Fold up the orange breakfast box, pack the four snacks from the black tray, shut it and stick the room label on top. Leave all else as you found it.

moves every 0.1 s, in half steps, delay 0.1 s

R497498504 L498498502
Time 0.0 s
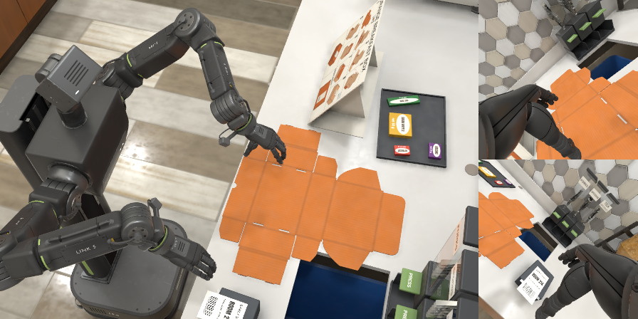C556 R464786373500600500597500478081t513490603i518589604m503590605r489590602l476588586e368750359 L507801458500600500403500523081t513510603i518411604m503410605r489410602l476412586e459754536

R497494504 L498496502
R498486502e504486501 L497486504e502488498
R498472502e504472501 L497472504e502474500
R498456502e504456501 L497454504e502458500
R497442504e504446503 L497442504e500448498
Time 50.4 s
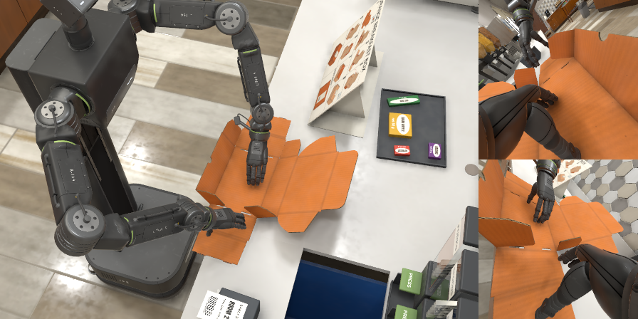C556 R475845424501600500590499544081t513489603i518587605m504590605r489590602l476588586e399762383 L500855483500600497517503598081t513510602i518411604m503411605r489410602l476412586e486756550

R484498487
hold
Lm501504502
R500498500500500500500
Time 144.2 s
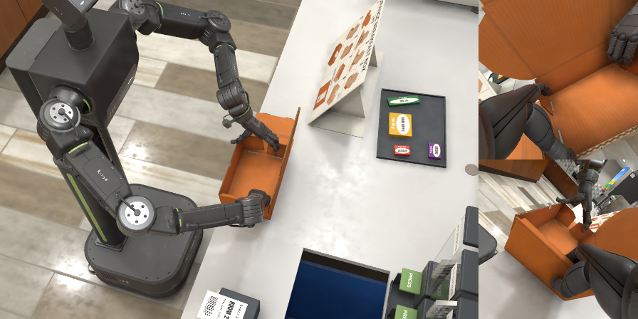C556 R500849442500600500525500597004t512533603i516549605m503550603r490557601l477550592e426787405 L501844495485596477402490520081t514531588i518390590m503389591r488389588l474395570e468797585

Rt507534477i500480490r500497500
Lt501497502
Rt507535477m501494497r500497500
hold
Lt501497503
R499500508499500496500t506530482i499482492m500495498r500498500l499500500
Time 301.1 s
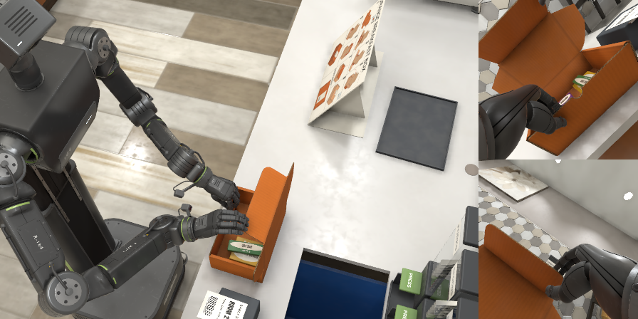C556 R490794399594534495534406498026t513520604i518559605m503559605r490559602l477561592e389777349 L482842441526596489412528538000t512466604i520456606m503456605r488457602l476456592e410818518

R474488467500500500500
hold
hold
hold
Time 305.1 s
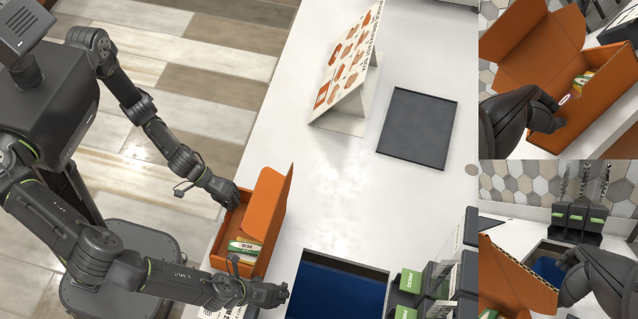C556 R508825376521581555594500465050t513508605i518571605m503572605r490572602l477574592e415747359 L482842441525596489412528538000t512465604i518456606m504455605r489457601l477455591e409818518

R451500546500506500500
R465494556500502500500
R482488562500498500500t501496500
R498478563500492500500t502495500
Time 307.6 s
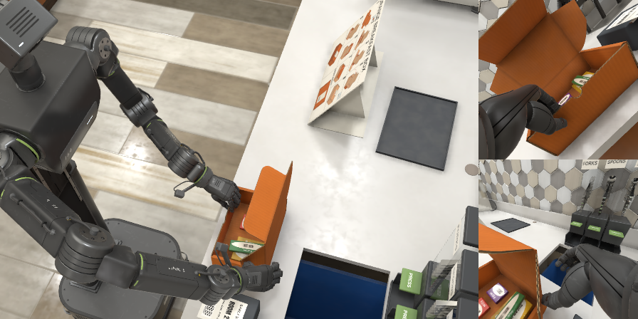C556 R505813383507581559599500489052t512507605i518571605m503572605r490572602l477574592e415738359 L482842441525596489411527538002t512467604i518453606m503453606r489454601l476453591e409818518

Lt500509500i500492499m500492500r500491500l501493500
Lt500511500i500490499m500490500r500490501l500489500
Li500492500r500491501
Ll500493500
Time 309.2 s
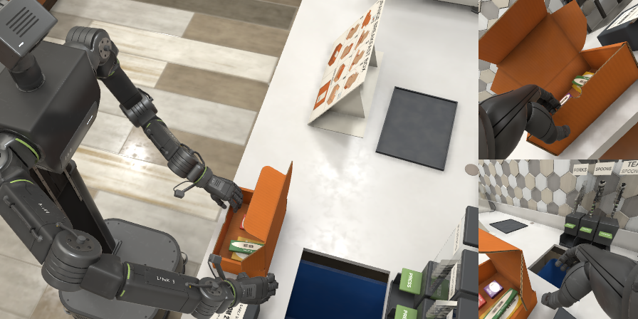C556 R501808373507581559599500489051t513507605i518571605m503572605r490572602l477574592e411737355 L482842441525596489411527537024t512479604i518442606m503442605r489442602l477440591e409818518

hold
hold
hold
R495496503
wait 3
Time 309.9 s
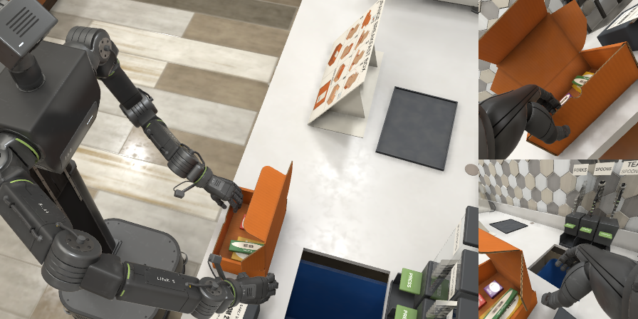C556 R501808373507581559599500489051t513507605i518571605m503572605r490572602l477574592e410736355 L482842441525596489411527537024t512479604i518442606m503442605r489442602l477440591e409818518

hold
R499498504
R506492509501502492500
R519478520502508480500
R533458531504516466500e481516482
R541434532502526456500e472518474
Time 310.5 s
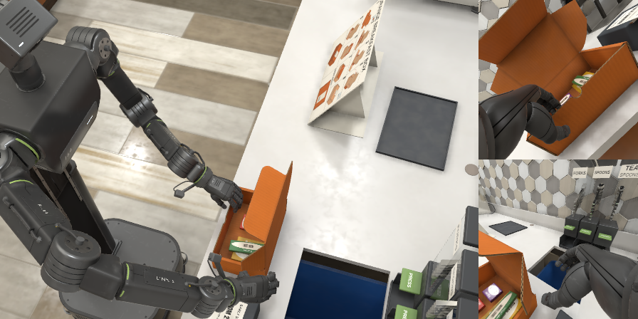C556 R503806375513580559599494486051t513507605i518571605m503572605r490572602l477574592e409737353 L482842441525596489411527537024t512479604i518442606m503442605r489442602l477440591e409818518

R538416524498536455500
R521406510490542466500e453528461
R492404499483542484500e441528456
R456408496477532506500e435528455
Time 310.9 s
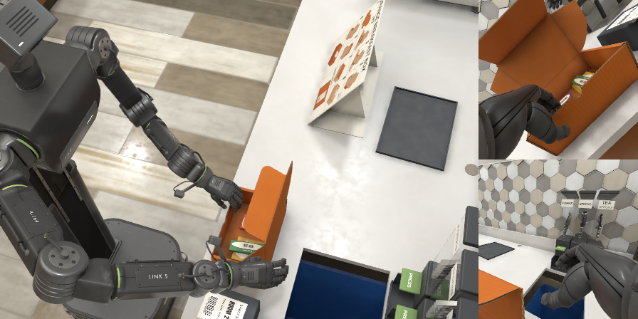C556 R510794378540575554592472471051t513507605i518571605m503572605r490572602l477574592e404740349 L482842441525596489411527537024t512479604i518442606m503442605r489442602l477440591e409818518

R421416499473516523500e432524459
R393424508471496535500e432518463 Le504502499
R379434516469480537500e438512470 Le504500499
R382444520471470535500e449508478
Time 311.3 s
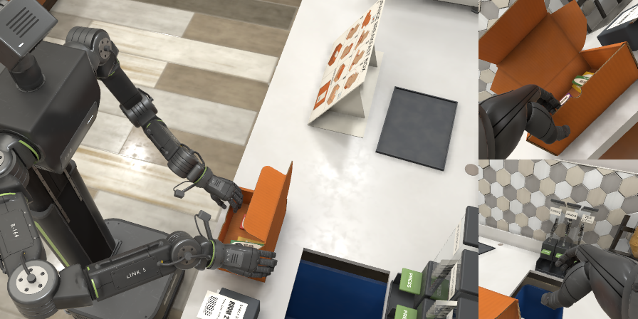C556 R501780377540584537589474462051t513507605i518571605m503572605r490572602l477574592e392744342 L482842441525596489411527537024t512479604i518442606m503442605r489442602l477440591e409818518

R403458518476470528500e462504485
R434474514486478520500e479502492
R466486510492486511500
hold
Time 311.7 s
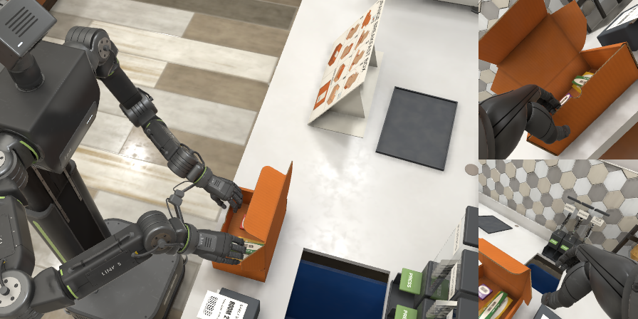C556 R483773379520594528597486479051t513507605i518571605m503572605r490572602l477574592e384745338 L482842441525596489411528537024t512479604i518442606m503442605r489442602l477440591e410818518

hold
hold
hold
R491532529494502497500t500503500i500495501m500496500r500496500l500495500 L488458508t500504501i500497500m500496500r500496500l500496500
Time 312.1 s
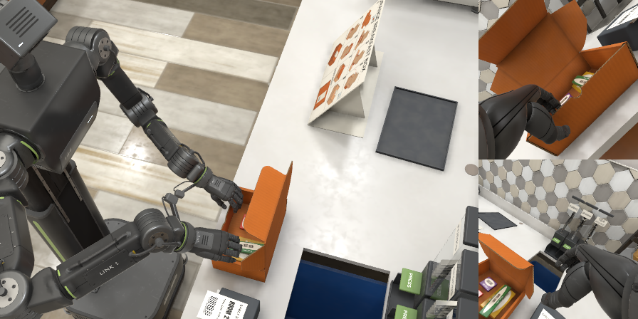C556 R482773379518594528597487481051t513507605i518571605m503572605r490572602l477574592e384745338 L482842441525596489411527537024t512479604i518442606m503442605r489442602l477440591e410818518

R484568554489504496500t500504500i500494501m500495500r500495500l500494500 L479418516498500502500t500510501i500491500m500490500r500490500l500491500
R478596575485506495500t500504500i500495500m500495500r500495500l500495500 L478388530493500507500t500513500i500488500m500487500r500488500l500489500
R476604583483506495500t500504500i500496500m500495500r500495500l500496500 L484380544488498512500r500491500
R476606585481506494500t499504500 L500380553483500517500l500497500
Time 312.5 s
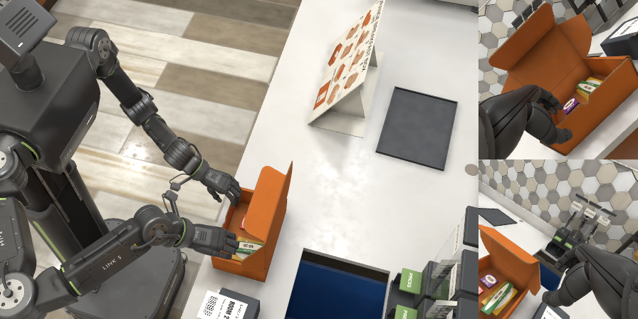C556 R480784387520596521597484480042t513511605i518565605m503567605r490567602l477568592e387750339 L479830444524596487411527536045t512489605i518432606m503431605r489431602l477430592e411817520

R476606585481506494500t499500500i500499500m501500500 L518386556477500522500l500498500e579462554
R476606585481506494500t500509499i500495499m500498500 L548400556475500524500e610440574
R478606585482506497500t500502500i500500499m500499500 L577416553473500525500e624418585
R478606585482504497500t501508499i500497500m500497500 L601430548472500527500l500499500e617408579
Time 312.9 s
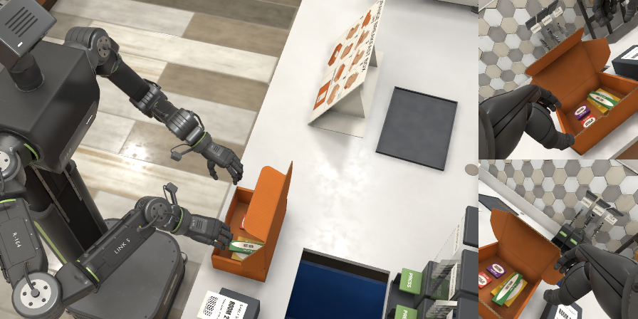C556 R476801400523597510595479478033t513517604i518561605m503564605r490564602l477565592e394761345 L483812451512596475408521533051t512492604i518429606m503429605r489429602l477427592e425810530

R476606585481504494500t500498500i500503501m500500501 L614440544472500527500e607398571
R474608583481506494500m500501500 L621446539473498525500e590406550
R475602579483506495500i500502500m500501500 L626454536473498523500e572426520
R481572556487504495500 L629470528476498522500
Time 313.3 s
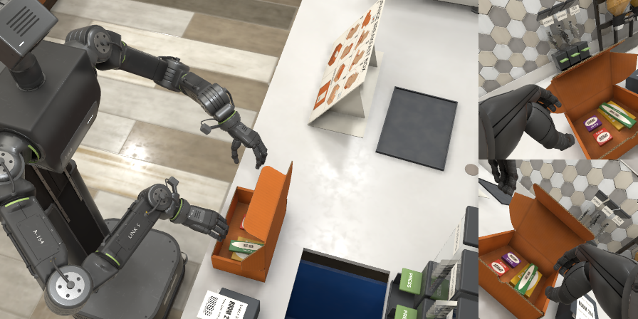C556 R473820413526597498594475478034t513517604i518563606m503563605r490564602l477565592e403773355 L501803457498592461406511532051t512493604i518429606m503429605r489429602l477426591e441795538

R488538530 L631488519478498518500
L631502508481498515500
L632512502483496513500
L632518501484496511500
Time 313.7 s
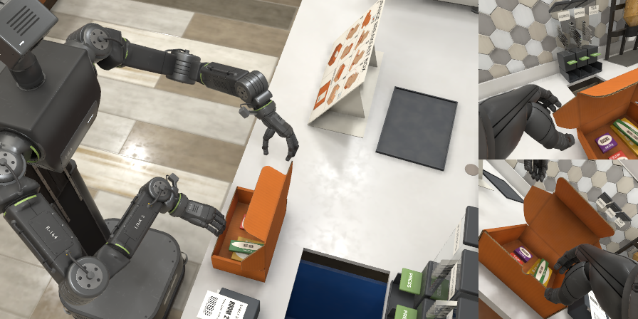C556 R472827419527596494593472478035t513516604i518563605m503563605r490564602l477565592e404777359 L522801460487586451405503531051t512493604i518429606m503429605r489429602l477426591e450788530

L624520501486496510500
L586516500491498506500
L545508500
L512502500498498500500
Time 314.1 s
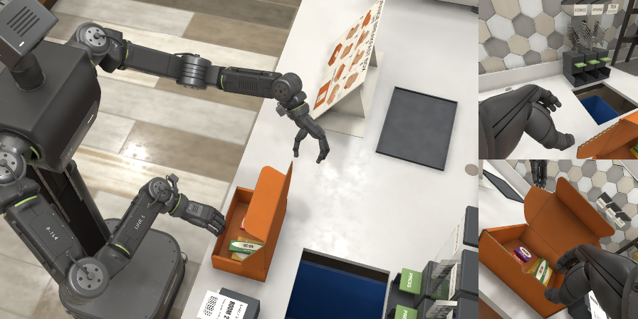C556 R472827419527596494593472478035t513516604i518563605m503563605r490564602l477565592e404777359 L541804459482581444405499530051t512493604i518429606m503429605r489429602l477426591e458780519

hold
hold
hold
hold
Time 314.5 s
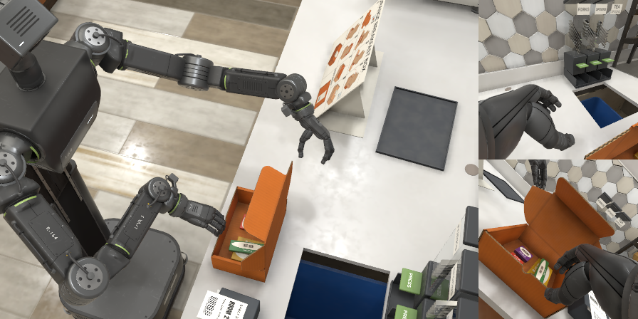C556 R471826419527596494593472478035t513516604i518563605m503563605r490564602l477565592e404777359 L542804460483581444404500529051t512493604i518429606m503429605r489429602l477426591e458780519

hold
R498500498 L496498497
hold
L496498497
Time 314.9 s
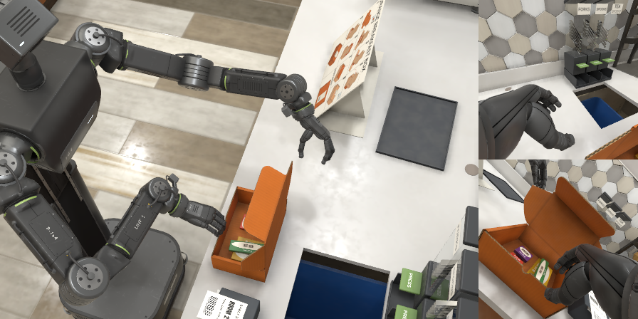C556 R472827419527596494594472478035t513516604i518563605m503563605r490564602l477565592e404777359 L542804459483581444404500529051t512493604i518429606m503429605r489429602l477426591e458780518

hold
hold
hold
R507534497 L493530493
R515566495e501522516 L489562484
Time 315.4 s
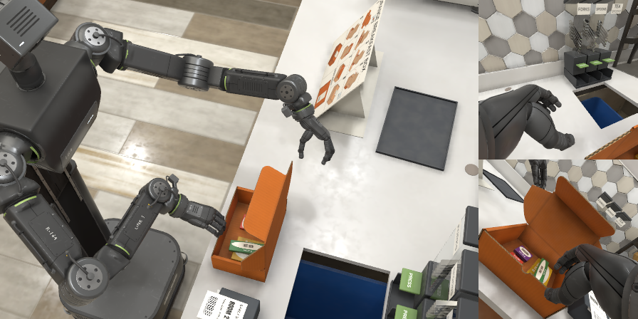C556 R472827418527596494593472478035t513516604i518563605m503563605r490564602l477565592e404778359 L542805459483581444404500529051t512493604i518429606m503429605r489429602l477426591e458781518

R520586494e502528521 L486582477
R518578493 L486584475
R511552496 L487574473
L487562473
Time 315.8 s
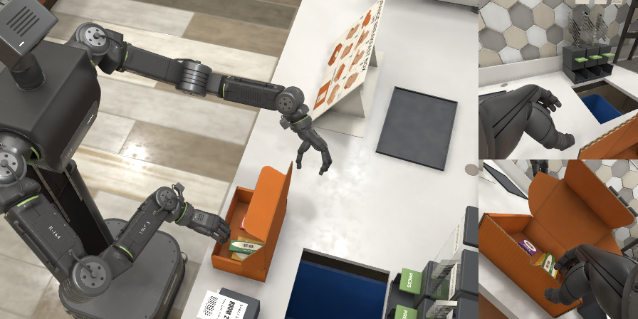C556 R475838418527596494594472478035t513516604i518563605m503563605r490564602l477565592e404781362 L541816456482581444404500529051t512493604i518429606m503429605r489429602l477426591e456784515

R498508500 L489540482
L492520490
hold
hold
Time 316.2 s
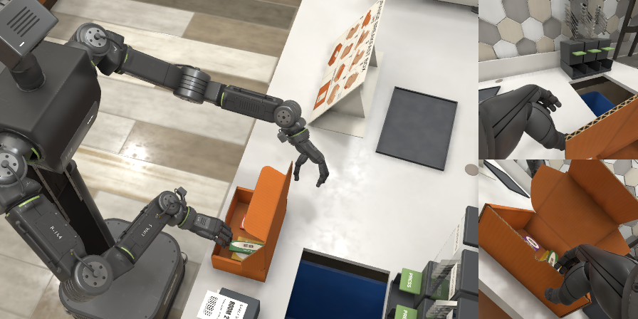C556 R475842417527596494594472478035t513516604i518563605m503563605r490564602l477565592e404783363 L539824453483581444404500529051t512493604i518429606m503429605r489429602l477426591e455786512

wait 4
L496496499
R498498502
L496496501
hold
hold
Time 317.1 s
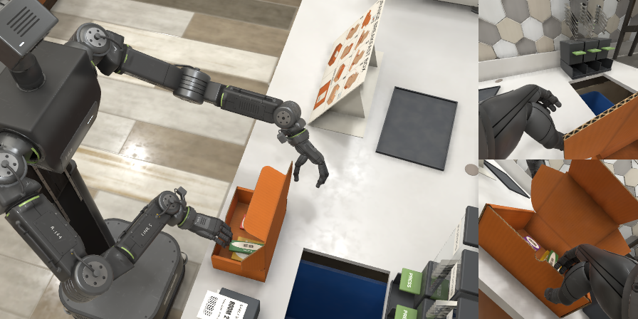C556 R475842418527596494594472478035t513516604i518563605m503563605r490564602l477565592e404783363 L539824453483581444404500529051t512493604i518429606m503429605r489429602l477426591e455786512

hold
Rt500505500i500495500m500495500r500495500l500495500
hold
Ri500495500m500495500r500495500l500495500
Rt500504500i500495500m500495500r500495500l500495500
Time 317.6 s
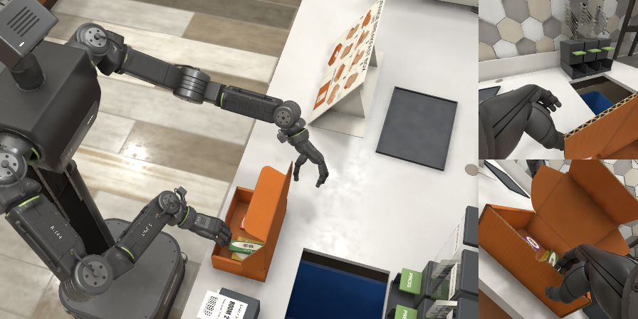C556 R475842418527596494594472478026t513520604i518558605m503559605r490559602l477561592e404783363 L539824453483581444404500529051t512493604i518429606m503429605r489429602l477426591e455786512

Rt500504500i500495500m500495500r500495500l500495500
Ri500495500m500495500r500495500l500495500
Rt500504500i500495500m500494500r500495500l500495500
Rt500504500i500495500m500494500r500495500l500495500
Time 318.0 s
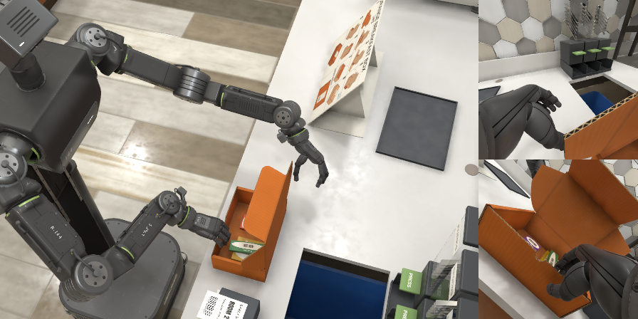C556 R475842418527596494594472478016t513524604i518552605m503552606r490553602l477554592e404783363 L539824453483581444404500529051t512493604i518429606m503429605r489429602l477426591e455786512

Rt500504500i500495500m500494500r500495500l500495500
Rt500504500i500494500m500494500r500495500l500495500
Rt500504500i500494500m500494500r500495500l500495500
Rt500504500i500494500m500495500r500495500l500495500
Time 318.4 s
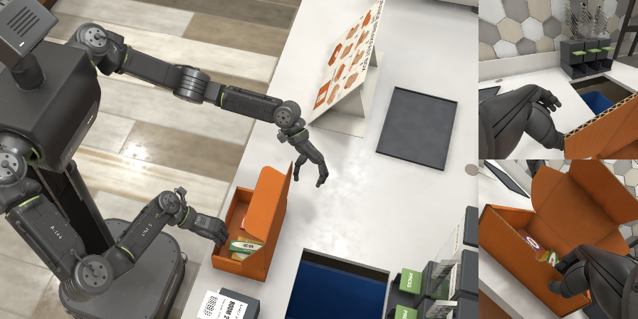C556 R475842418527596494594472478004t513529604i518546606m503545606r490547602l477548592e404783363 L539824453483581444404500529051t512493604i518429606m503429605r489429602l477426591e455786512

Rt500505500r500495500l500496500
Rt500505500i500498499m500499499
Rt500507498i499494498m500497498r500494500l500495500
Rt502518492i499488495m501493496r500497499
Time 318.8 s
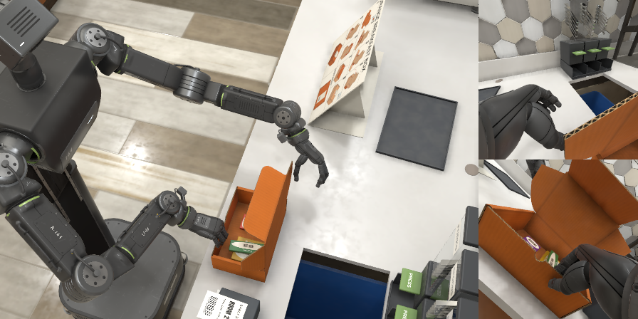C556 R476842418527596494594472478000t513531605i518544606m503543606r489543603l476544592e404783363 L539824453483581444404500529051t512493604i518429606m503429605r489429602l477426591e455786512

Rt504529484i498482492m501490495r501495497l502497499
Rt504531482i498482491r501494497l502497499
Rr501496498
R498498500500500500500t503530483
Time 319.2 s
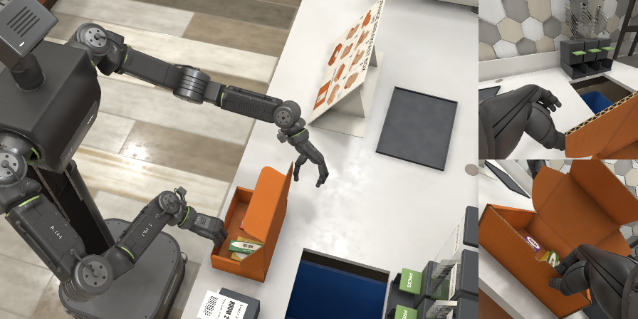C556 R475842418527596494594472478000t513532604i517542605m504542605r489541602l476542592e404783363 L539824453483581444404500529051t512493604i518429606m503429605r489429602l477426591e455786512

Rr501495498
Rr501496498
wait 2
R498502500
R498506500
R498510500
R498514500 L494498501500498500500
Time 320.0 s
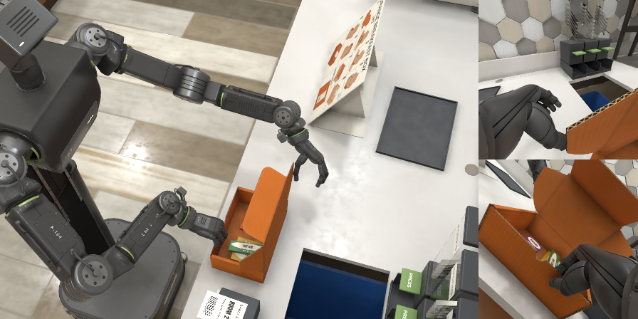C556 R475842418527596494594472479000t513532604i517542605m504542605r490541602l476542592e404783363 L539824453483581444404500529051t512492604i518429606m503429605r489429602l477426591e455786512

L478500508500496500500
R498514500t503529484l502497499 L460502517500494500500
L443504520500492500500
L436506514500492500500
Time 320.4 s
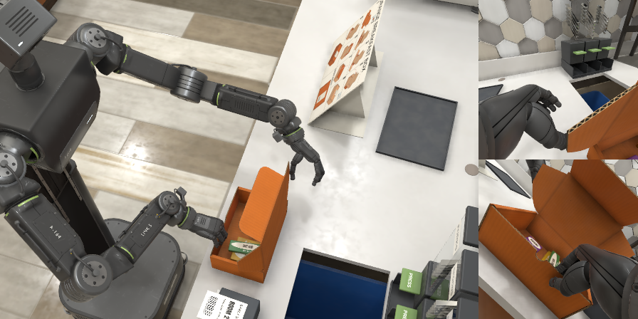C556 R475842418527596494594472479000t513533604i517542605m504542605r490541602l476542592e404783363 L534824455485581443403500526050t513491604i518429606m503429605r489429602l477426591e451791518

L433504502500492500500t500501500
L435504488t500502500
L442496473
L453486461498502502500t501504501
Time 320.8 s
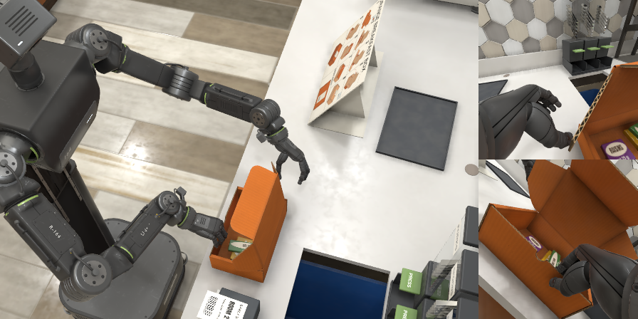C556 R475842418527596494594472479000t513533604i517542605m504541605r490541602l476541592e404783363 L524825454487581443403500522048t512490604i518429606m503429605r489429602l477426591e444798524

L465478451498506502500t502505501
L475472447500510502500
L489466459500516500500t503505500
Ri499483492m500493497l503497498 L500464480500522500500t504504500
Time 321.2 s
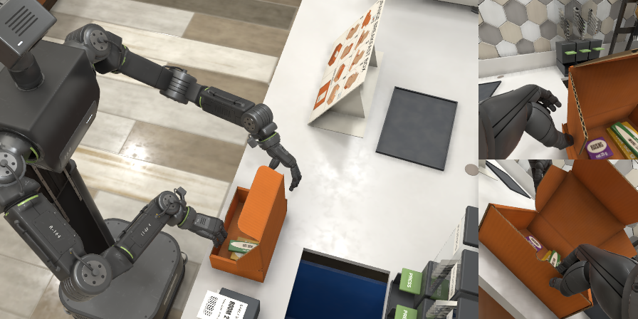C556 R475842418527596494594472479000t513533604i517542605m504541605r490541602l476541592e404783363 L519821447484581444404500527052t510493605i518429606m503429605r489429602l477426591e444798522

L511466508500526500500
L521468528500526498500t504501500
L534466537499526496500t504500499
R498512500 L540466534497524493500t503499499
